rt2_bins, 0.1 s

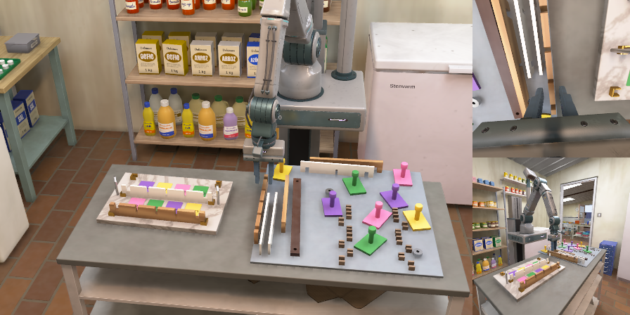R 489 -75 73, 0 0 -100, 0 -100 0, 27. Base. Camera 1835 69 1009, -83 -14 -54, -14 99 -3

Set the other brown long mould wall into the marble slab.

0 128 128 123 128 128 128 193 128 128 128
